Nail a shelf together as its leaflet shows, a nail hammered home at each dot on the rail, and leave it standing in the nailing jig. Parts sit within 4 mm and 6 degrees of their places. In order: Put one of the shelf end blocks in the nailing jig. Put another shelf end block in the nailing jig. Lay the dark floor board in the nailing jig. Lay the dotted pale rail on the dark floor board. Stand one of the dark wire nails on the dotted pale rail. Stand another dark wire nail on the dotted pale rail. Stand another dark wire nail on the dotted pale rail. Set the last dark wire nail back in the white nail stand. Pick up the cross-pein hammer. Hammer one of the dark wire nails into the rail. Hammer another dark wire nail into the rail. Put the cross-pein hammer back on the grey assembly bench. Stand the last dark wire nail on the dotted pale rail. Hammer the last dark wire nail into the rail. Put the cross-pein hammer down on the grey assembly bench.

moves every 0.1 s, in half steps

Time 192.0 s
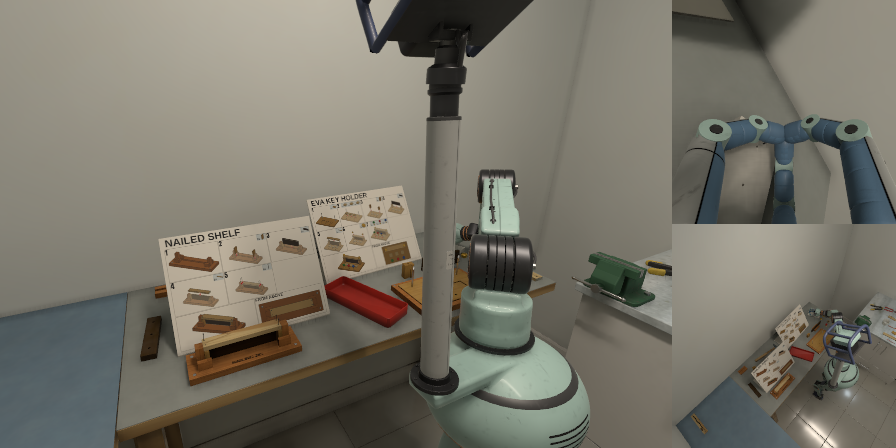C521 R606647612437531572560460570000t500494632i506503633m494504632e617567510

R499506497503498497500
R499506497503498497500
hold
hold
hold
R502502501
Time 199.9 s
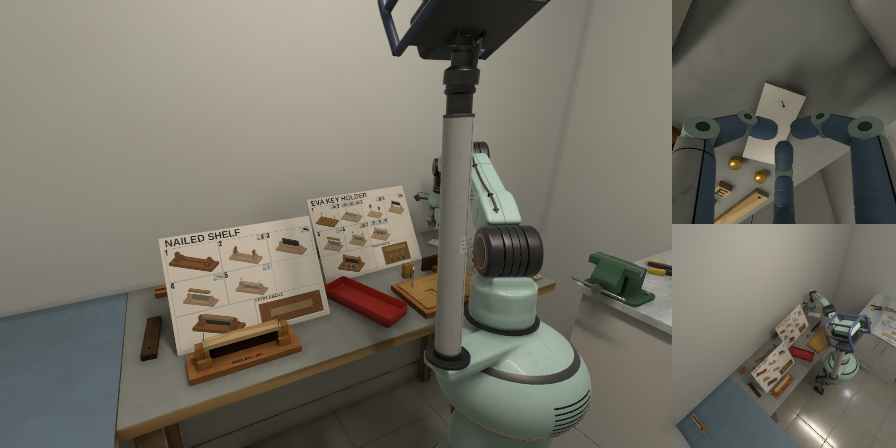C521 R608637610500600501578500562015t500485632i514508633m486508633e600551526

R499522497
hold
hold
R499500502
hold
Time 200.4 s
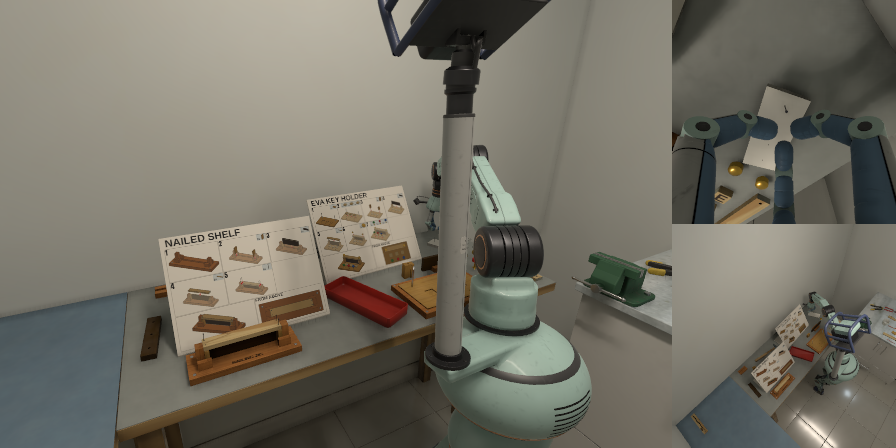C521 R607640609500600500578500562015t500485632i514508633m486508633e600552526

R500504500
R500520500
R500538500
R500544500
R502540501
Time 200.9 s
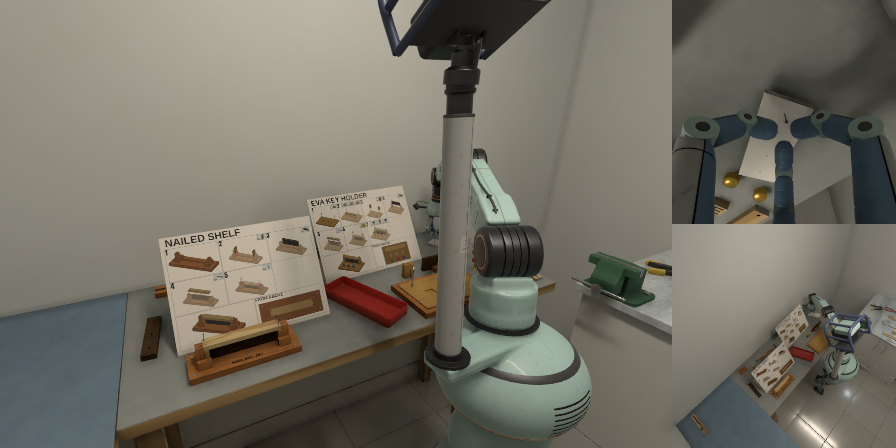C521 R608647610500600500578500562015t500485632i514508633m486508633e600556528

R501532498
R501526498500502500500
R500518500
R500516500
R500514500
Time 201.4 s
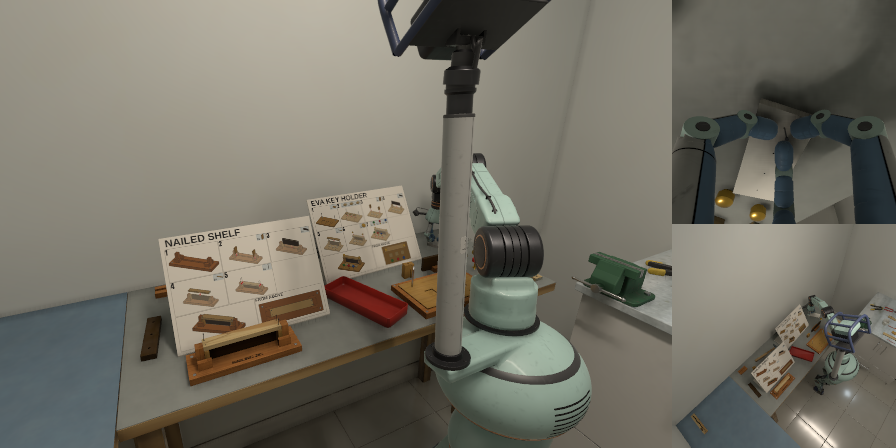C521 R608653609500600500579500561015t500485632i514508633m486508633e601559529

R500512500
R500506500
R500504500
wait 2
R500498500
R500490500i500501500
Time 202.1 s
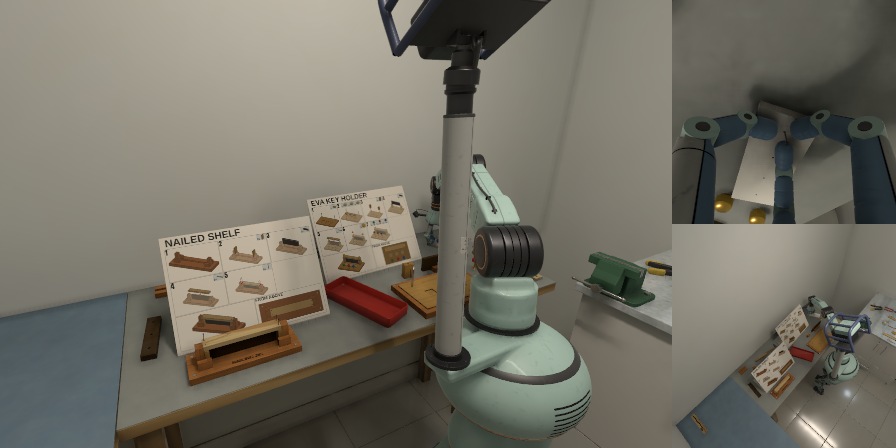C521 R608654609500600500579500562015t500485632i513507633m486508632e601560529

R500484500
R500484500
R500492500
hold
hold
Rt500505500i496497500m504498500
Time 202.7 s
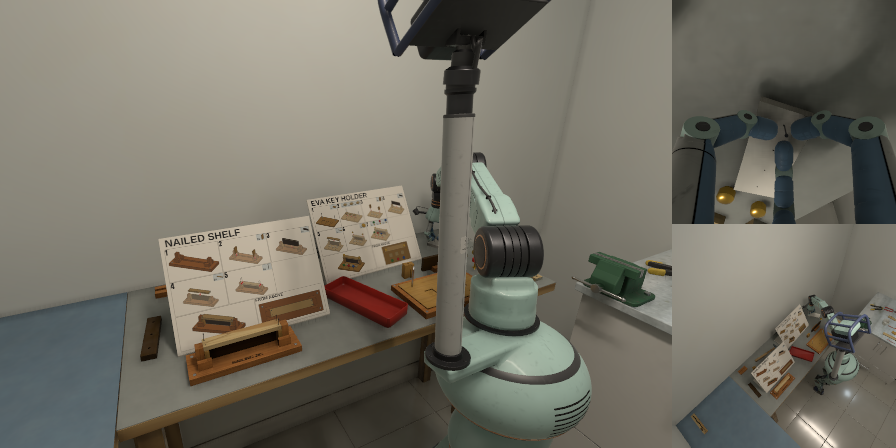C521 R608652609500600500579500562015t500485632i513508632m486508633e601558528

hold
Rt500505500i496497500m504497500
Rt500504500i496497500m504497500
Rt500504500i496498500m504497500
Rt500505500i495498500m505498500
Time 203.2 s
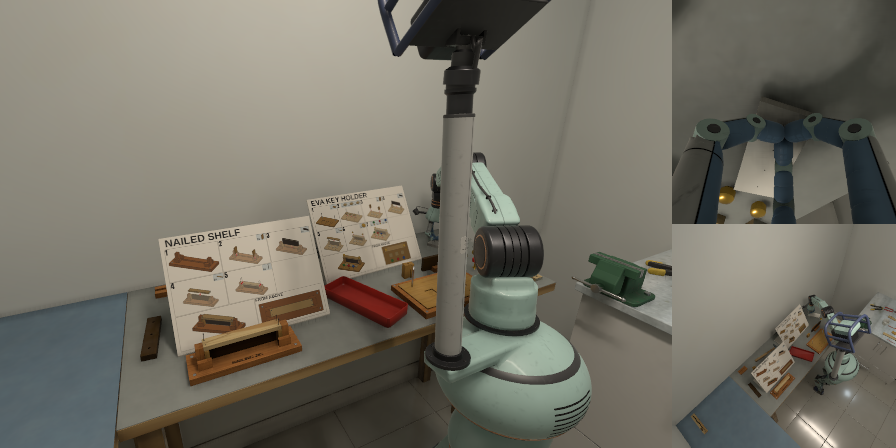C521 R608652609500600500579500562001t500492633i508504633m492504633e601558528

Rt500502499i497498498m503499498
Rt500506495i490494491m510495491
R500500500t500510490i484491484m516491484
Rt500511490i483491483m517490483
Rt500511492i484492486m516491486
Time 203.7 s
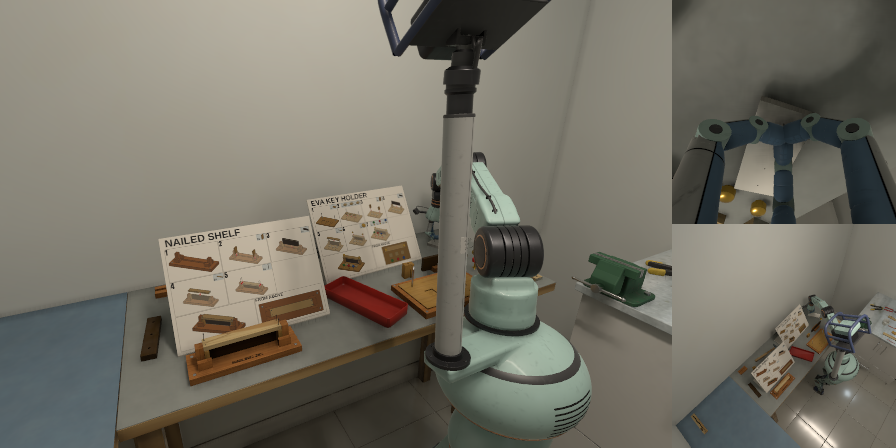C521 R608651609500600500579500562000t500495631i507503631m494503631e601558528

Rt500509494i486493489m513493489
Rm514493489
Rt500509493i485493488m514492488
Rt500510492i484492487m515492487
R500504500i484492486
R500500500m516491486
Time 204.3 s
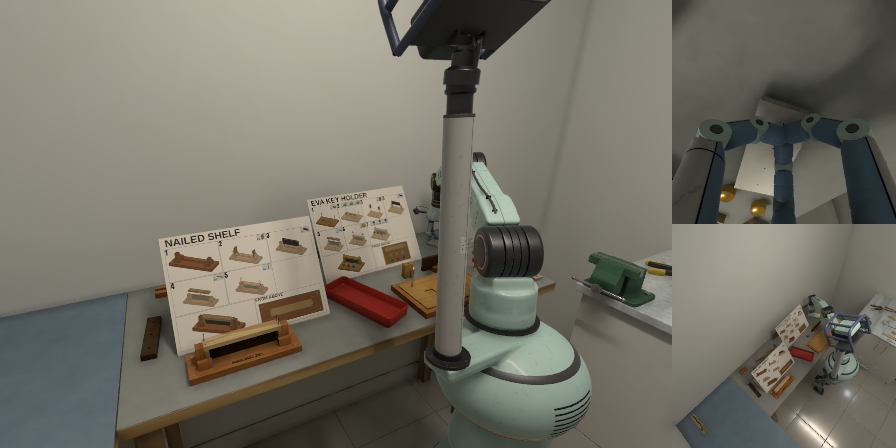C521 R608651610500600500579500562000t500495631i507503632m494503631e601558528

R500494500t500511491i483491485m516491485
R500488500
R500484500
R500474500
R500466500
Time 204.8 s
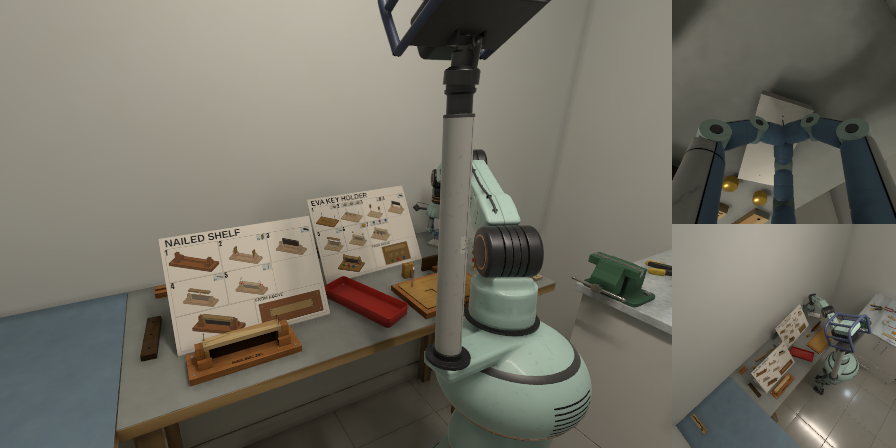C521 R608646610500600500579500562000t500495631i506503632m494503632e600556528

R500466500
R500474500
R500486500
hold
R500500500
hold
R500494500
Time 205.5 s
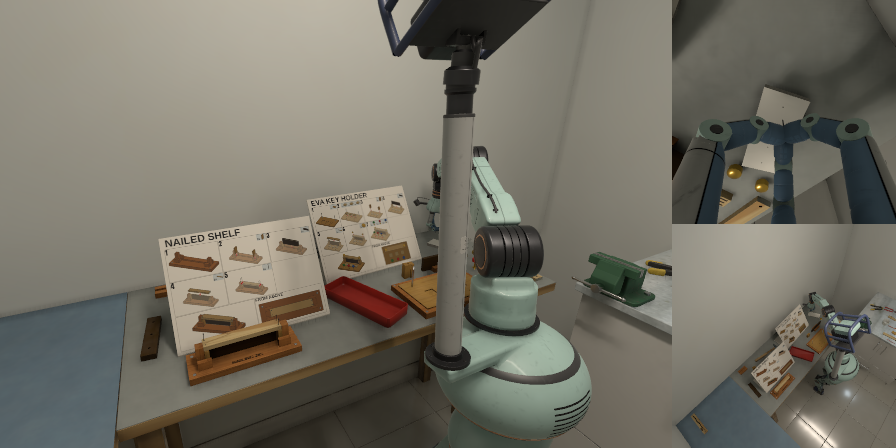C521 R608641609500600500579500561000t500495631i506503632m494503632e600553527

R500466500
R500432500
R500402500
R497388497500498500500
R485386479500496500500
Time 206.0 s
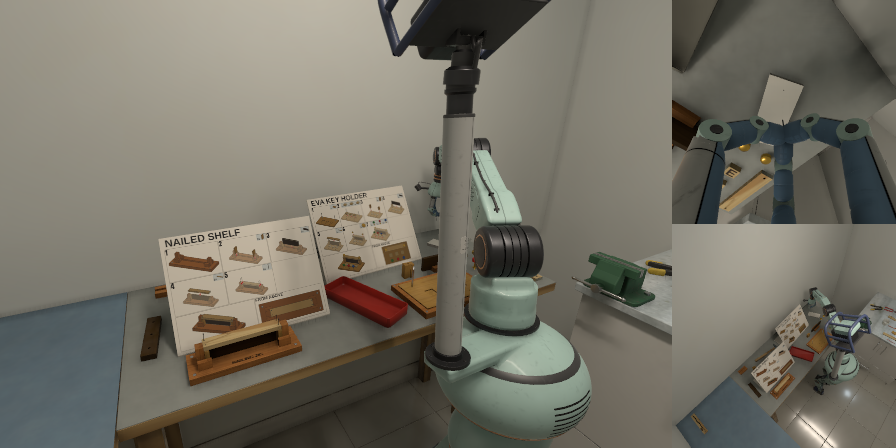C521 R607622609500600501579500562000t500495631i506503632m494503632e600546523

R471400455500494500500
R454434429500488500500
R440464410500486500500
R433484401500484500500
R430492397500484500500
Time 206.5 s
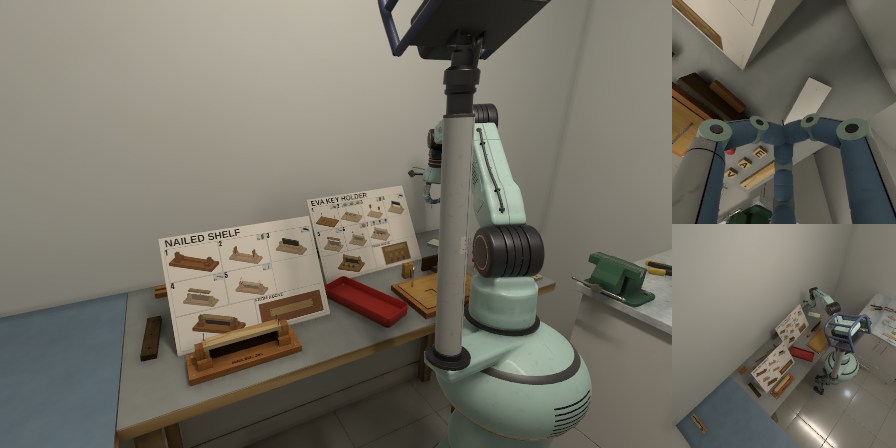C521 R594606589500600502571499570000t500495631i506503632m494503632e593520505

R431496400500484500500
R429498399500484500500
R429500401499484502500
R426500402499484502500
R425500404499484502500
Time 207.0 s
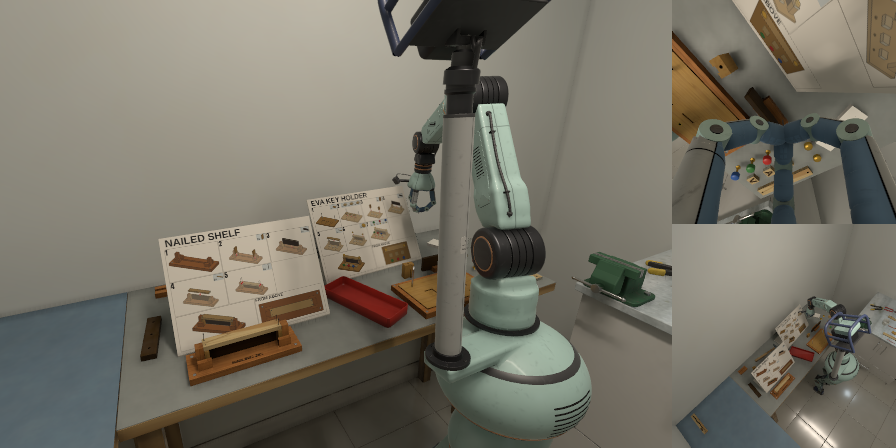C521 R574605562499600503560498580000t500495631i506503632m494503632e587504483

R423500403499482502500
R423500405500482500500
R424500407500484500500
R421502409499484502500
R420504410499484502500
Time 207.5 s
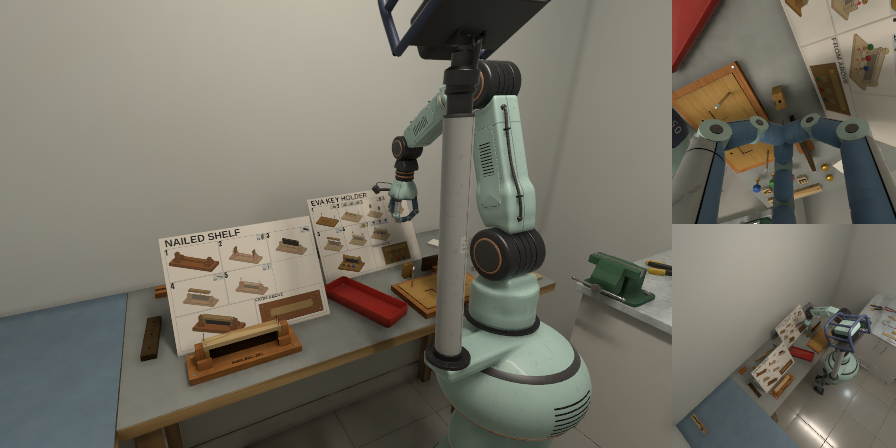C521 R553605536499600505545497589000t500495631i506503632m494503632e584497465

R419504410499484502500
R416504411499484502500
R416504411499484502500
R413506412499482502500
R414508414499482502500
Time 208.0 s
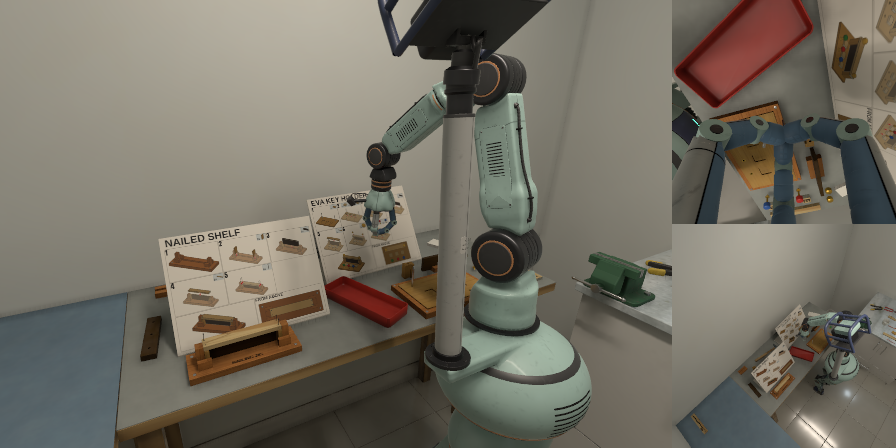C521 R530607511498600505531496595000t500495631i506503632m494503632e583496457

R411508413498484504500
R410508415498484504500
R409510417499484502500
R407510418499482502500
R406510419499482502500
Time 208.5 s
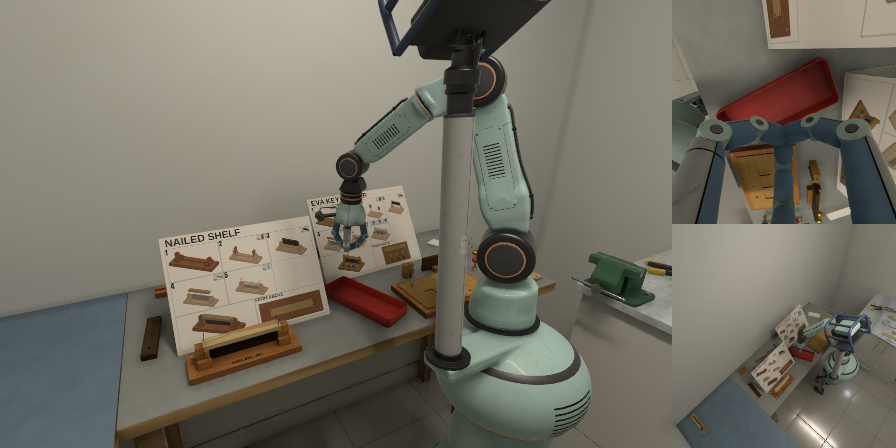C521 R506609488496600506515495599000t500495631i506503632m494503632e574497456

R406512419499484502500
R405514421498484504500
R404514423498484504500
R402514422499484502500
R402514424499484502500
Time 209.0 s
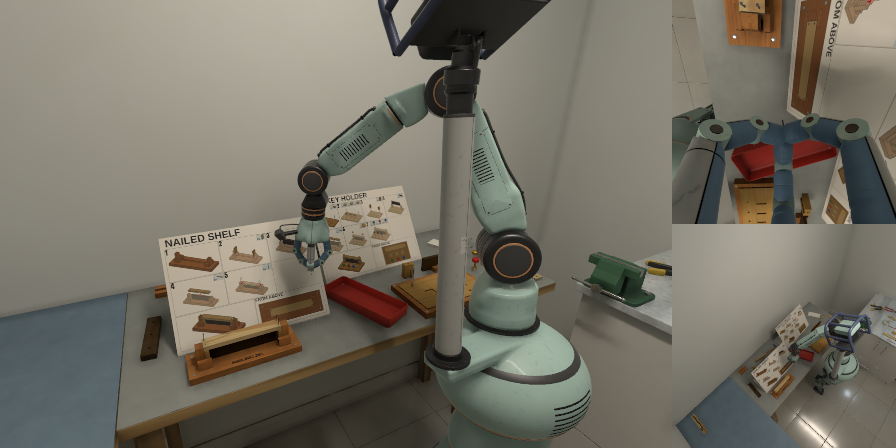C521 R481612466494600505500495600000t500495631i506503632m494503632e556503453

R401516426498482504500
R402516429499484502500m516491485
R400516428501484503500
R400518428500484504500
R399520430498484504500
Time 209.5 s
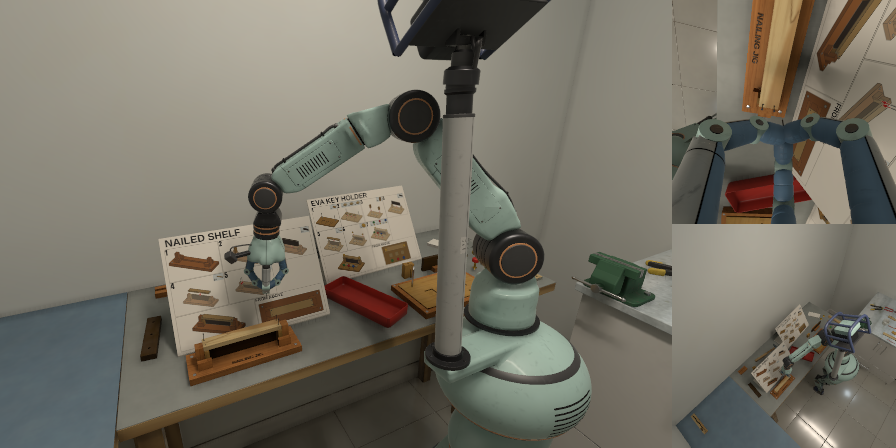C521 R454616446492600505484494599000t500495631i506502632m494503632e536515445

R397520431499484502500
R398520433501484503500
R400522434500484504500
R408526440498484504500
R438534461499490502500
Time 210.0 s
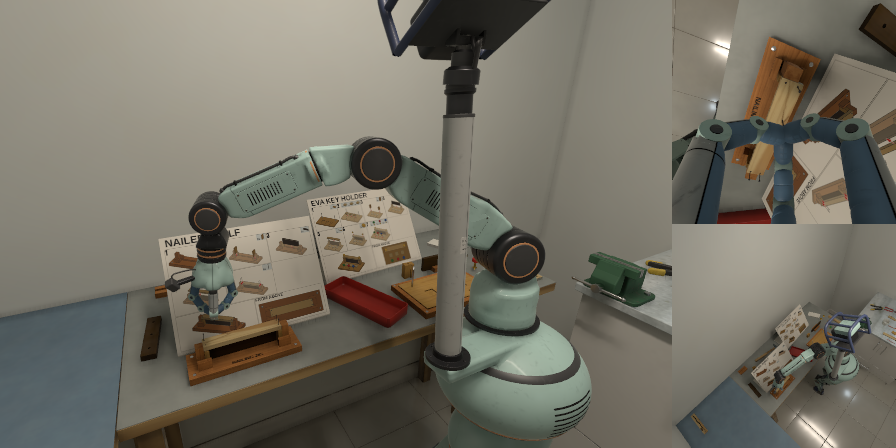C521 R427622428491600504470494595000t500495631i506502632m494503632e516538435

R468538482499494502500
R490524498
R499508502
hold
hold
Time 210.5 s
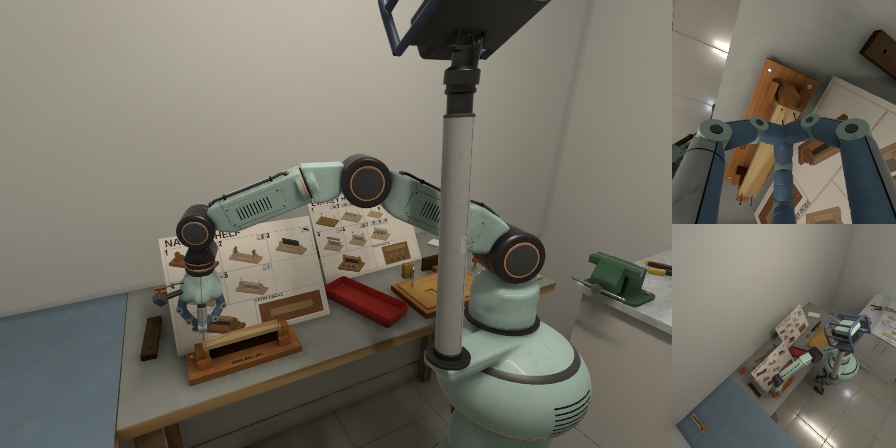C521 R423627426490599503467494594000t500495631i506502632m494503632e513544434

R499502502
R498502504
hold
R499508502
R500556500
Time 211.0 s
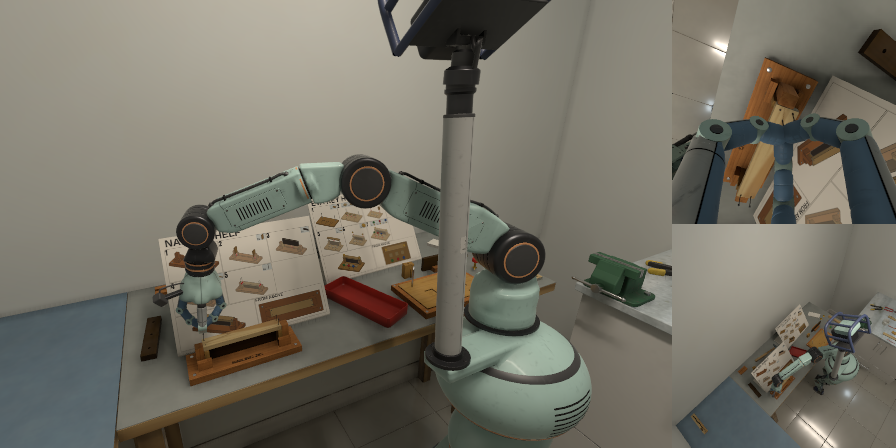C521 R423628426490599503467494594000t500495631i506502632m494503632e513544434

R500596500
R500566500
R503532499
R498496499
R500490500i483492484m516490485
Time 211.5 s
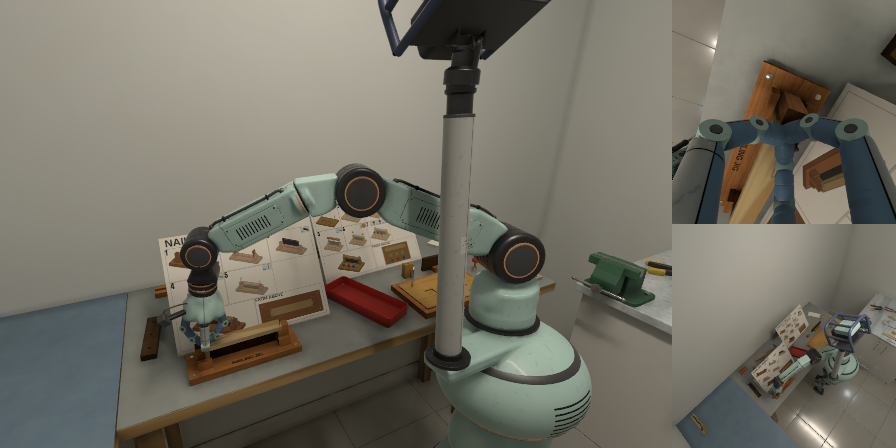C521 R423640426490599503467494594000t500495631i506502632m495503631e511549434

R500490500t500512491
hold
hold
hold
R500496500
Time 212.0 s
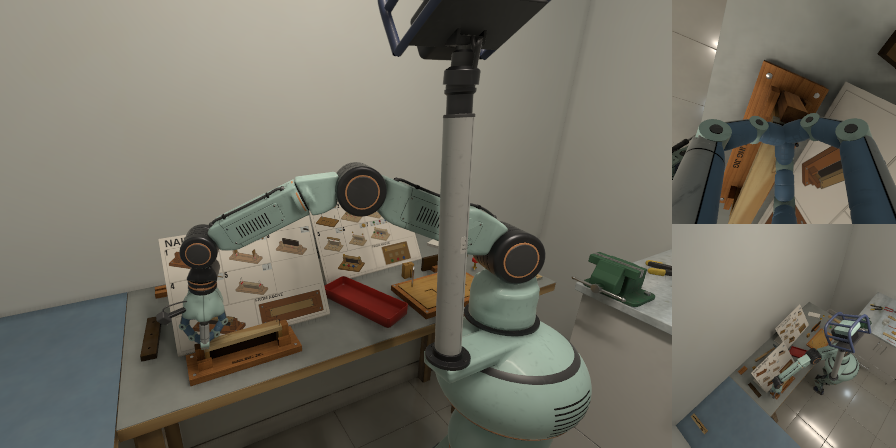C521 R423639426490599503467494594000t500495631i506502632m495504631e511548434

R500494500
R500494500
R500496500
R500496500
R500498500
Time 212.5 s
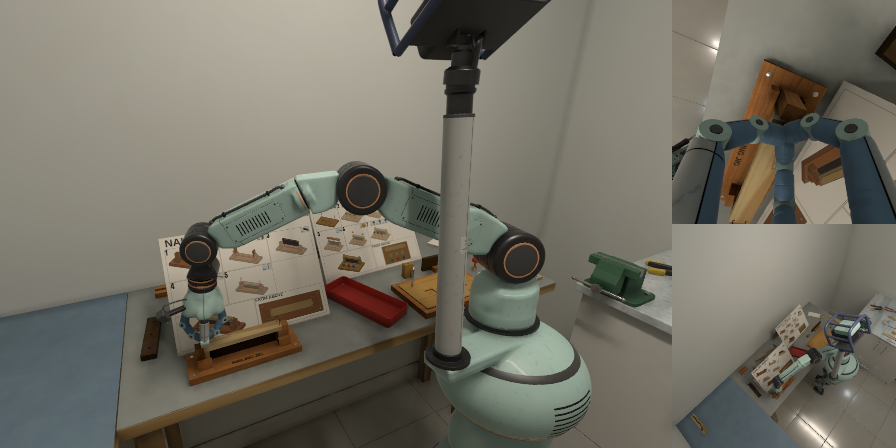C521 R423637426490599503467494594000t500495631i506502632m495504631e511548434

hold
hold
R500494500i482491484
R500486500
R500478500
R500472500
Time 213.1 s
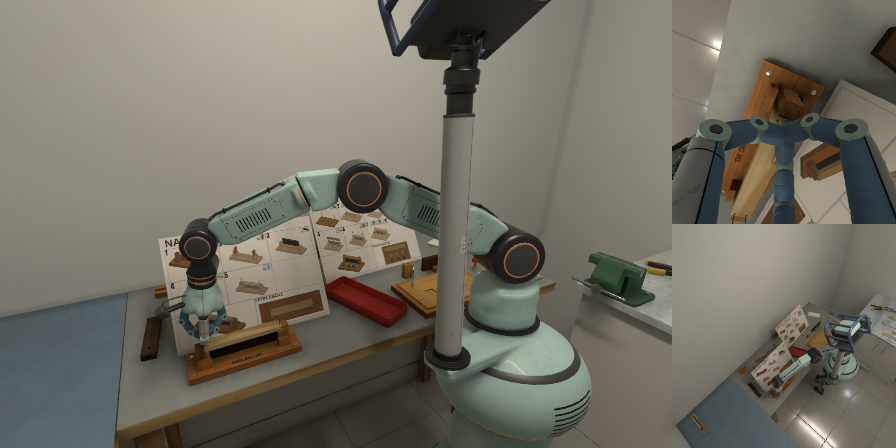C521 R423634426490599503467494594000t500495631i506502632m495504631e512546434

R500470500
R500472500
R500482500
hold
hold
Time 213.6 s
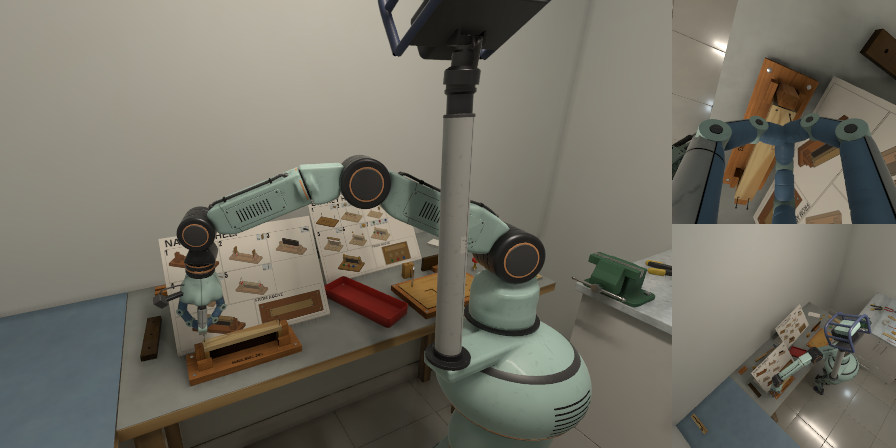C521 R423629426490599503467494594000t500495631i506502632m495504631e513544434

hold
R520490508500502500500
R540478519501504498500
R556468526499504497500
R566466530499504497500
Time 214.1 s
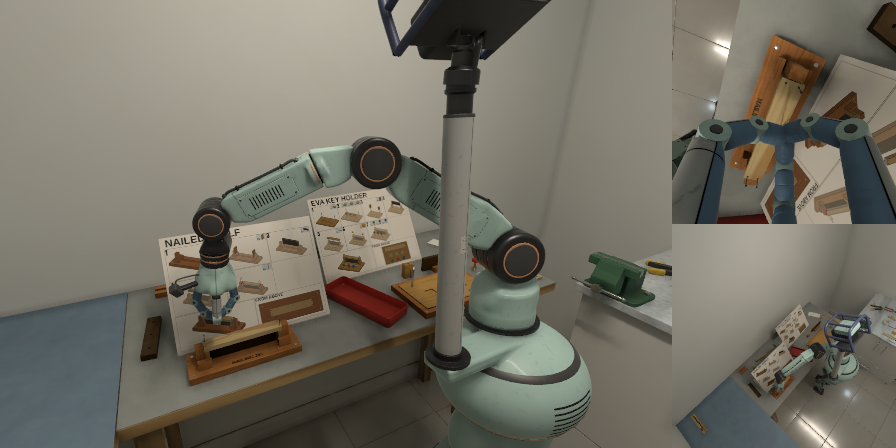C521 R430625429491600503469494595000t500495631i507502632m495504631e518535436

R573470533500504496500
R575474533500504496500
R575482533498504495500
R575488533498504495500
R577496534500506496500
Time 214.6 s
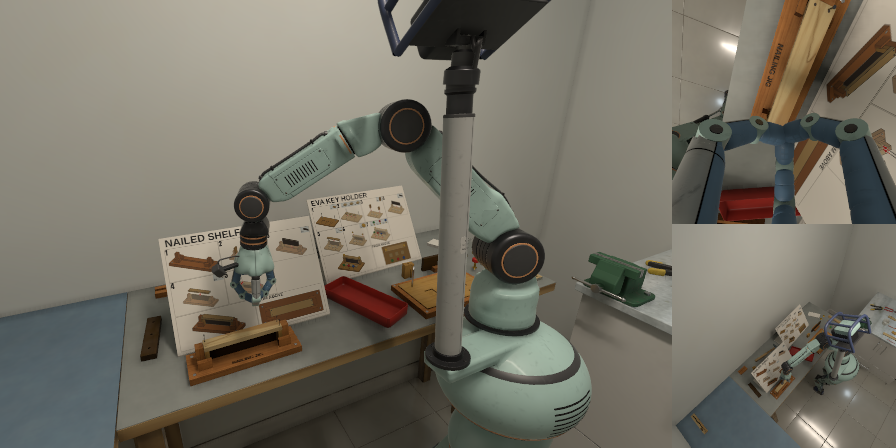C521 R453618439494600502473496596000t500495631i507502632m495504631e533518443

R577502534500506496500
R577508534498504495500
R577516534498504495500
R573522533500504496500
R571528532500504496500
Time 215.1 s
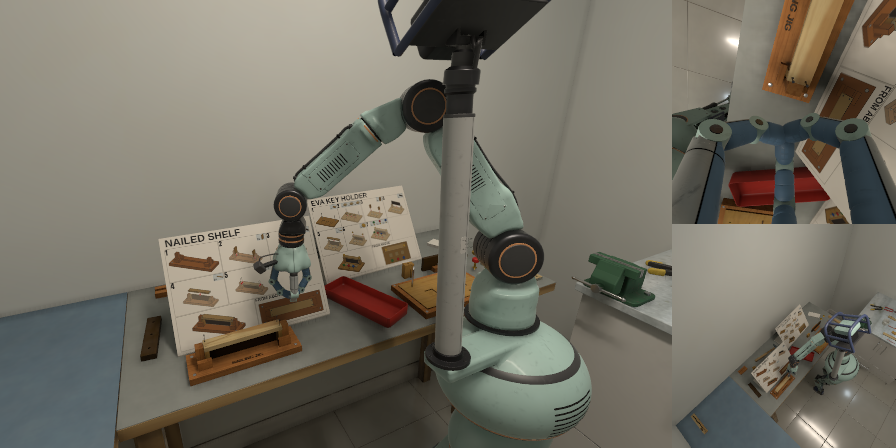C521 R474623448497600501477498597000t500495631i507502632m495504631e545509448

R569534531500504496500
R568538530500504496500
R560544527499504497500
R549550523499504497500
R531554515
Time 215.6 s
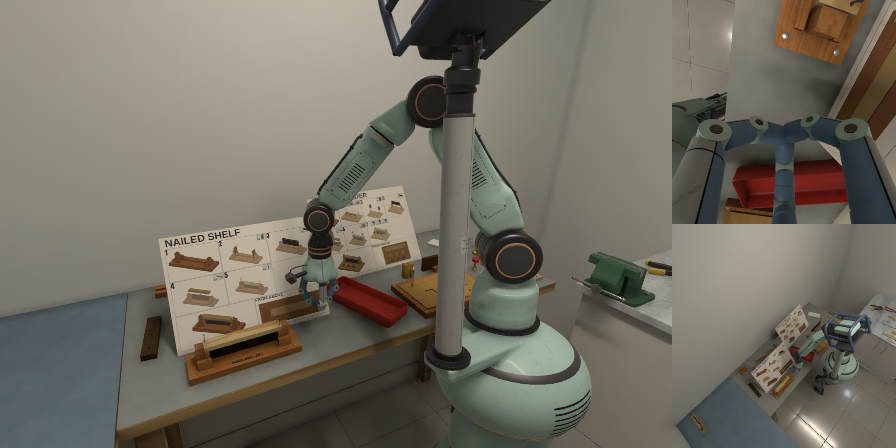C521 R490635455499600500481500598000t500495631i507502632m495504631e549507452

R513556505
R504556502
R502554501
R500552500
R500548500500500500500
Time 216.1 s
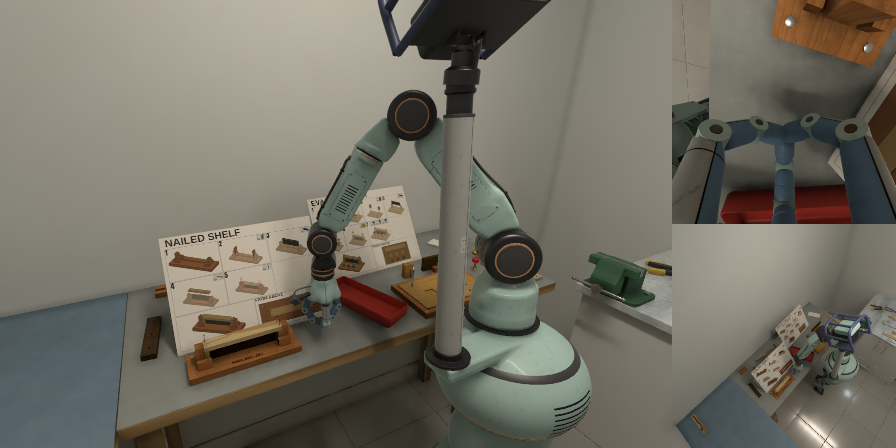C521 R491650456500600500481500598000t500495631i507502632m495504631e540514454

R500528500
R500508500
hold
hold
R498508499
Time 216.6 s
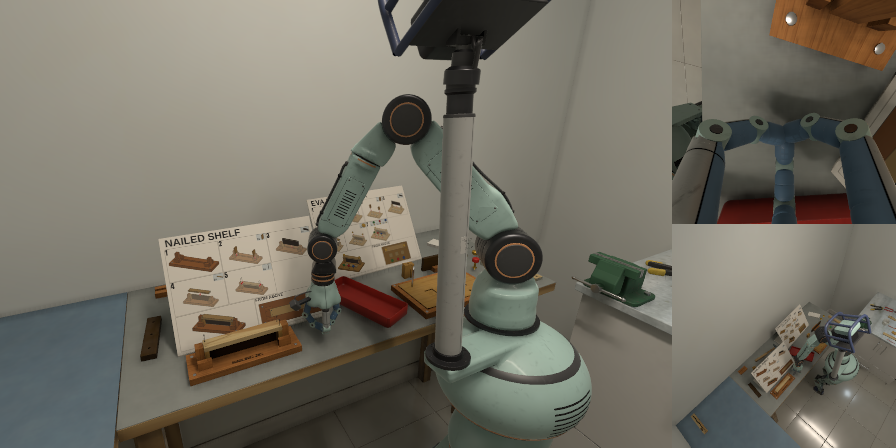C521 R491652456500600500481500598000t500495631i507502632m495504631e537516454

R498518499
R500520500
R500516500
R500512500
R500510500
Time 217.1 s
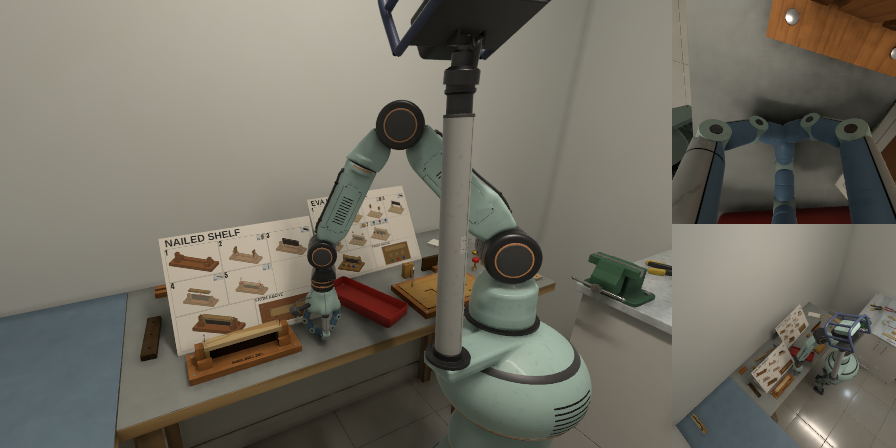C521 R491657456500600500481500598000t500495631i507502632m495504631e534518454

R500506500
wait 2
Rt500512491m516490485
Rt500507494i487494488m511493490
Rt500498499i498500496m500499497
Rt500491501i506505500m493504501
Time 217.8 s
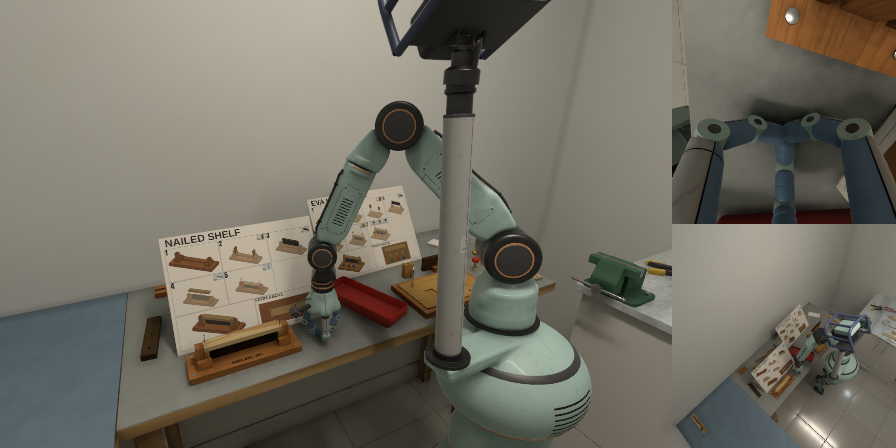C521 R491657456500600500481500598000t500493630i508503632m494504631e534519454

Rt500491502i507506500m492504502
Ri505504501
hold
hold
hold
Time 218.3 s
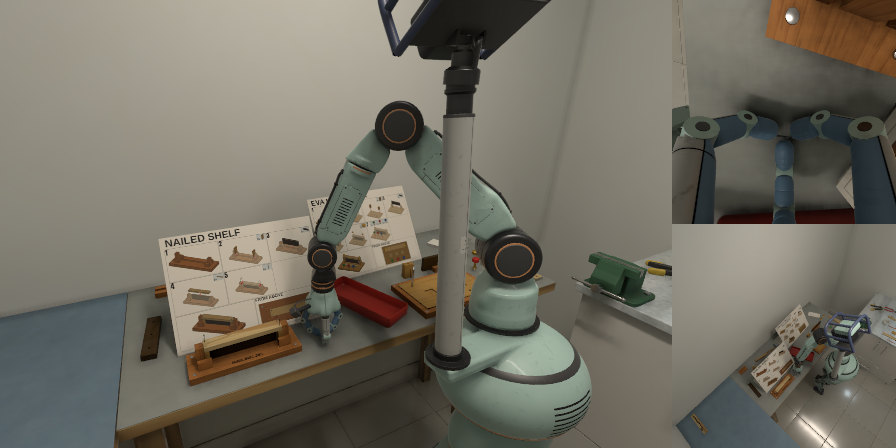C521 R491657456500600500481500598014t500485633i513508632m487508633e534519454

hold
hold
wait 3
R500496500
R500490500
R500482500
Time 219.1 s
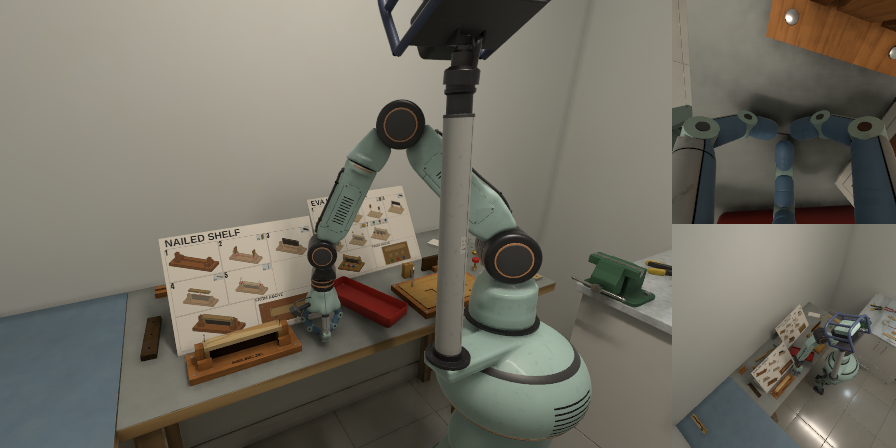C521 R491656456500600500481500598014t500485633i513508632m487508633e534518454

R500476500
R500474500
R500476500
R500486500
hold
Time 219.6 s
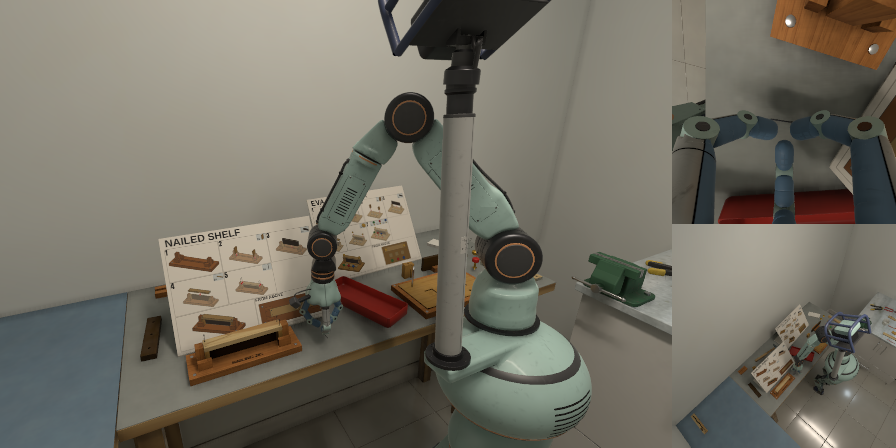C521 R491650456500600500481500598014t500485633i513508632m487508633e538515454

hold
R499504502500526500500
R500508504500552500500
R500510506500560500500
R500510506500560500500
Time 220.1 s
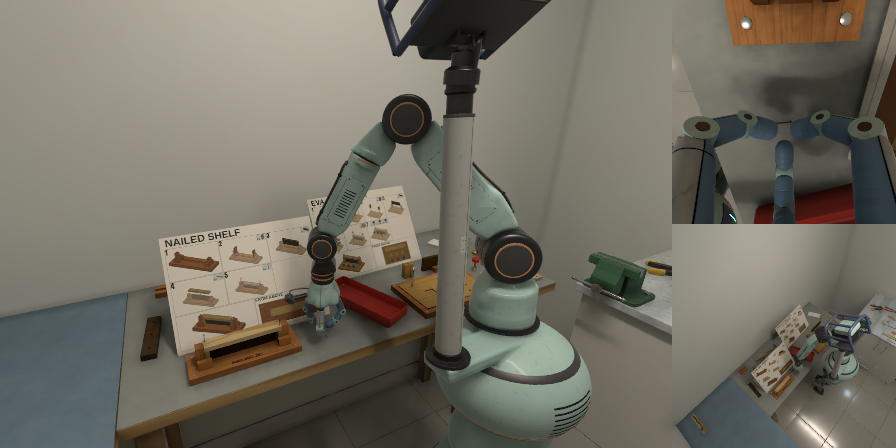C521 R491652457500600500516500599014t500485633i513508632m487508633e537515454

R500508504500560500500
R500508504500560500500
R500512504500552500500
R500514504500542500500
R499514502500524500500
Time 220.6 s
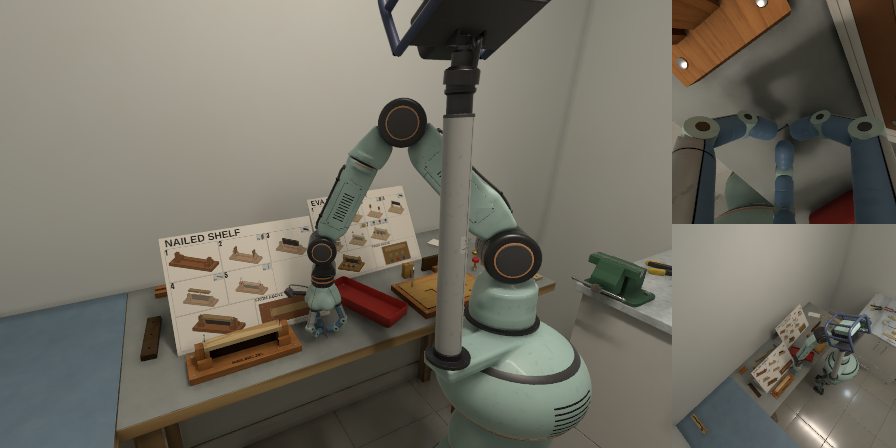C521 R491655458500600500560500580014t500485633i513508632m487508633e535517455

R500512500
hold
R500502500500500500500
hold
hold
R500504500
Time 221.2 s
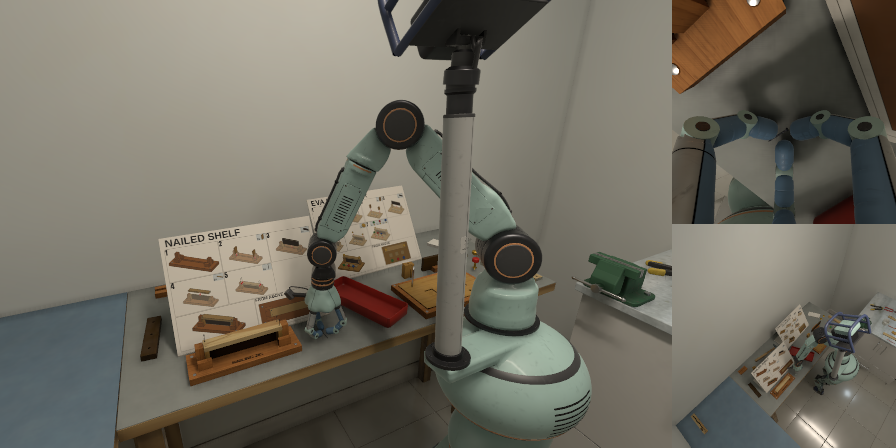C521 R491656458500600500561500579014t500485633i513508632m487508633e534518455

R500506500
R500508500
R500508500
hold
hold
Rt500505500i496498500m504497500
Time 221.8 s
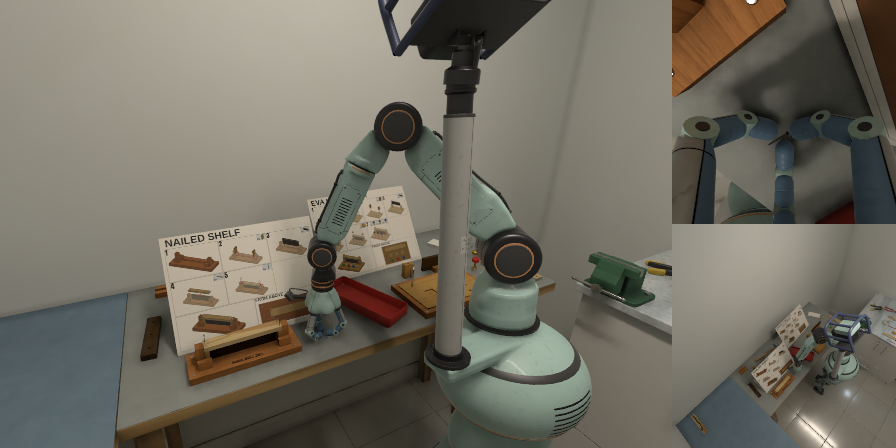C521 R491658458500600500561500579014t500485632i513508632m487508632e533519456

hold
Rt500505500i496498500m504497500
Rt500504500i496498500m504498500
Rt500504500i496498500m504498500
Rt500504500i496497500m504498500
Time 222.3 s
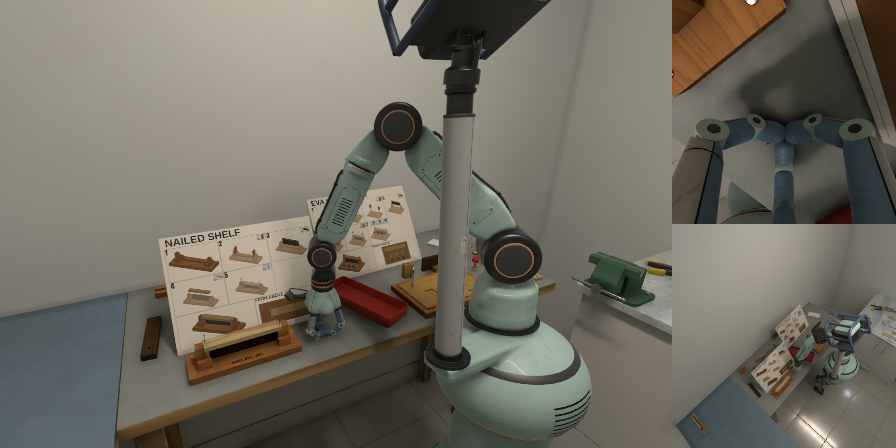C521 R491658458500600500561500579000t500492633i507505632m493504633e533519456

Rt500504500i496497500m504498500
Rt500501499i498499498m502499498
Rt500503497i496497496m505497496
hold
Rt500504497i495497496
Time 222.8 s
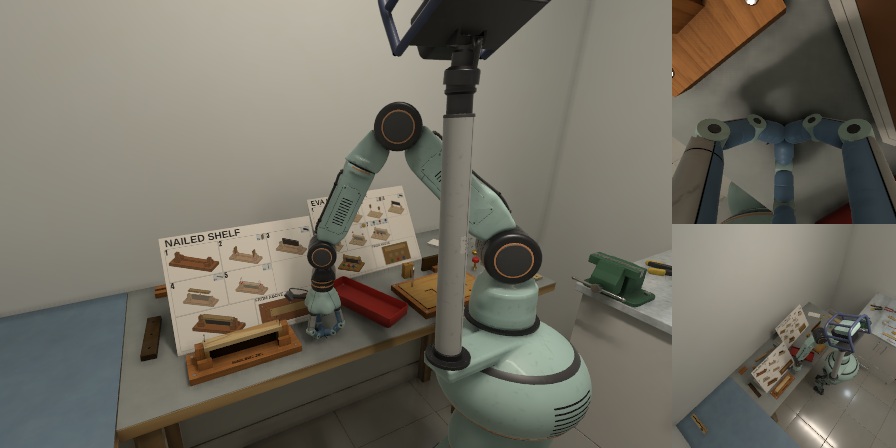C521 R491658458500600500561500579000t500492633i507504633m493504633e533519456

hold
Rt500504498
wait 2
R500500500
R500498500
R500494500i497498498
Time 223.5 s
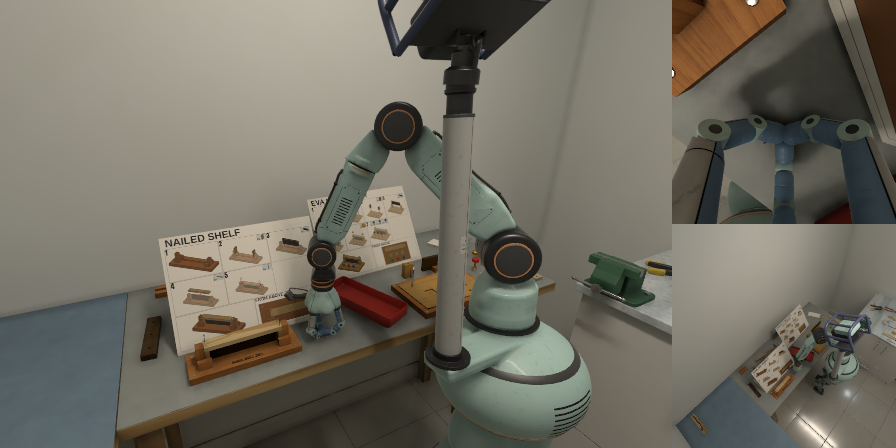C521 R491657458500600500561500579000t500493633i506503632m493504633e534519456

R502492501i497498498
R502490501i496498498
R500490500
R498488499
R498488499i497497497m506496496
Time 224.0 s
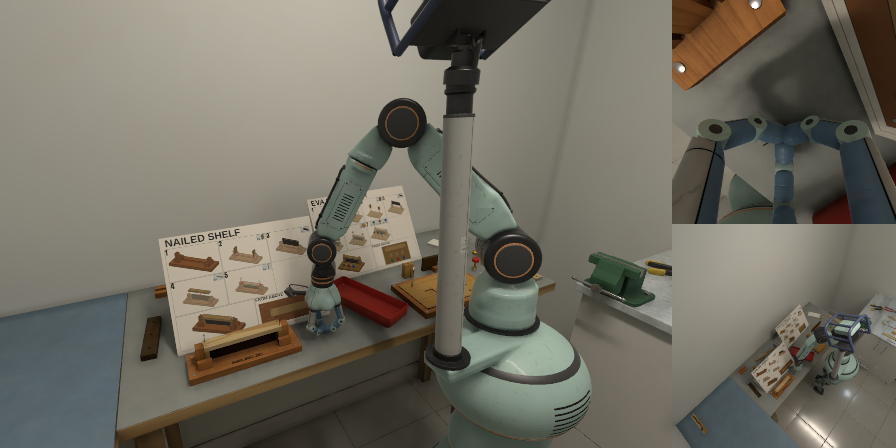C521 R491654458500600500561500579000t500493633i505504632m493504633e535517455

hold
hold
hold
R502482501
R502462501
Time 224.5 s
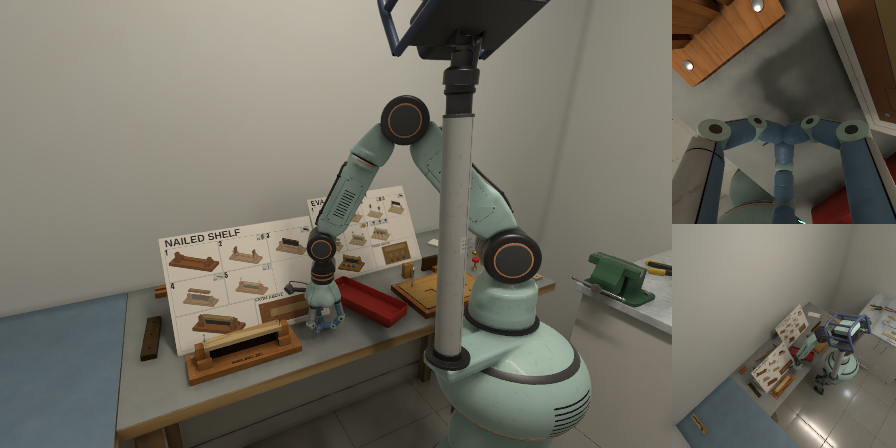C521 R491651458500600500561500579000t500493633i505504632m493504633e537516455

R504444502t500504497
R509436504498500499500i496497497
R528436516494500500500
R549444529491498501500
R566450540488500504500
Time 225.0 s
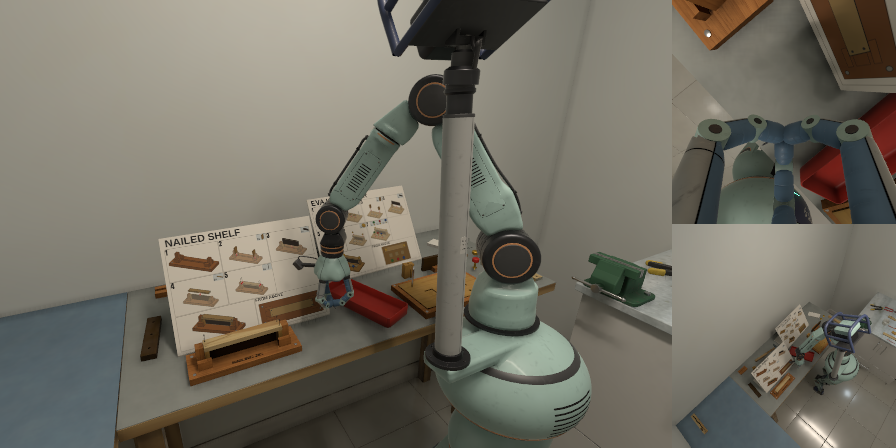C521 R499635462499600495560505580000t500493633i506504632m493504633e551506456

R577458545488500504500
R580464548487502505500
R576466551488506508500
R576468556490508509500
R576470556492510510500
